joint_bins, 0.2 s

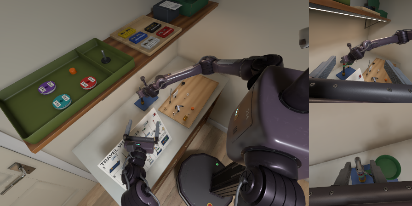R joints 55 31 -73 71 -27 -61 -68, 701 -228 170, 65 -35 -67, -47 -88 0, 42. L joints 8 52 -5 115 -48 29 -128, 480 112 421, 28 -96 -8, -96 -28 3, 110. Torso joints 918. Base. Camera 297 355 988, 26 -52 -81, -92 -39 -5

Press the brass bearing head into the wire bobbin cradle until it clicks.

128 128 128 128 128 128 128 97 128 128 128 128 128 128 128 255 128 128 128 128
